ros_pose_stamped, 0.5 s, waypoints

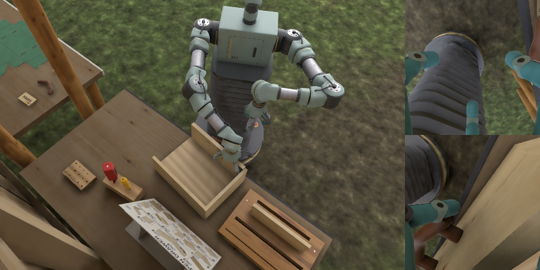R 566 19 846, -11 8 -99, 82 -55 -14, 108, tips 0 -25 138, 71 35 144, -69 43 146. L 398 93 963, 1 -1 -100, 92 -40 2, 90, tips 0 53 147, 46 -27 146, -46 -26 147. Base. Camera 1222 -48 2141, -51 -7 -86, -16 99 2
right_pose: {position: {x: 0.5656, y: 0.0186, z: 0.8463}, orientation: {x: -0.881, y: -0.468, z: 0.029, w: 0.063}}
right_gripper: {position: 0.1083}
right_thumb: {thumb_x: 0.0000, thumb_y: -0.0255, thumb_z: 0.1382}
right_index: {index_x: 0.0714, index_y: 0.0350, index_z: 0.1436}
right_middle: {middle_x: -0.0695, middle_y: 0.0426, middle_z: 0.1462}
left_pose: {position: {x: 0.3977, y: 0.0932, z: 0.9633}, orientation: {x: 0.836, y: 0.549, z: 0.003, w: 0.007}}
left_gripper: {position: 0.0896}
left_thumb: {thumb_x: 0.0000, thumb_y: 0.0528, thumb_z: 0.1466}
left_index: {index_x: 0.0458, index_y: -0.0266, index_z: 0.1465}
left_middle: {middle_x: -0.0456, middle_y: -0.0264, middle_z: 0.1466}
base: {forward: 0.0000, left: 0.0000, turn_left: 0.000}

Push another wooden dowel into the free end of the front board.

right_pose: {position: {x: 0.5750, y: -0.0033, z: 0.9480}, orientation: {x: -0.878, y: -0.474, z: 0.029, w: 0.064}}
right_gripper: {position: 0.1170}
right_thumb: {thumb_x: 0.0000, thumb_y: -0.0396, thumb_z: 0.1456}
right_index: {index_x: 0.0713, index_y: 0.0349, index_z: 0.1431}
right_middle: {middle_x: -0.0705, middle_y: 0.0416, middle_z: 0.1462}
left_pose: {position: {x: 0.3976, y: 0.0932, z: 0.9634}, orientation: {x: 0.836, y: 0.549, z: 0.003, w: 0.007}}
left_gripper: {position: 0.0899}
left_index: {index_x: 0.0453, index_y: -0.0261, index_z: 0.1470}
left_middle: {middle_x: -0.0454, middle_y: -0.0266, middle_z: 0.1463}
base: {forward: 0.0001, left: -0.0001, turn_left: 0.000}
